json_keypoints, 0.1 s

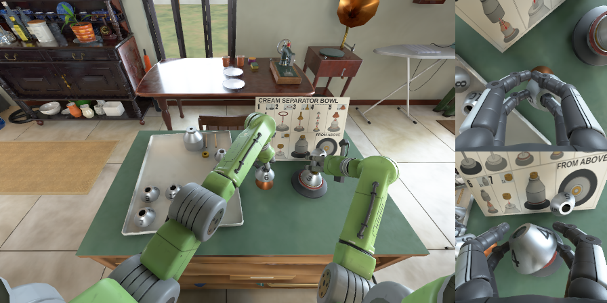R 593 -361 132, 70 15 -70, 4 -98 -17, 71, tips 18 -43 147, 18 43 147, -18 43 147, -18 -43 146. L 618 -148 99, 22 -18 -96, -65 -76 0, 0, tips 18 6 146, 18 -7 146, -18 -9 145, -18 9 145. Base. Camera 115 -4 694, 70 0 -72, 0 -100 0
{"right": {"points": [508.7, -379.1, 215.4, 591.3, -316.6, 139.7, 594.6, -405.7, 123.9], "thumb": [18.4, -43.1, 146.6], "index": [18.4, 43.4, 146.6], "middle": [-18.4, 43.0, 146.7], "ring": [-18.4, -42.6, 146.3]}, "left": {"points": [592.1, -126.4, 214.0, 611.8, -155.8, 98.9, 624.7, -140.5, 98.9], "thumb": [18.4, 6.3, 145.8], "index": [18.4, -6.9, 145.9], "middle": [-18.4, -8.7, 145.1], "ring": [-18.4, 8.8, 145.2]}, "base": [0.0, 0.0, 0.000]}

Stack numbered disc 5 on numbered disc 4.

{"right": {"points": [508.7, -378.4, 215.7, 591.3, -316.3, 139.9, 594.5, -404.9, 124.2], "thumb": [18.4, -42.9, 146.6], "middle": [-18.4, 43.0, 146.2], "ring": [-18.4, -42.8, 146.1]}, "left": {"points": [592.3, -79.4, 219.2, 611.5, -108.6, 104.0, 624.5, -93.4, 104.1], "thumb": [18.4, 5.2, 144.8], "index": [18.4, -3.3, 144.1], "middle": [-18.4, -7.4, 144.6], "ring": [-18.4, 7.3, 144.8]}}
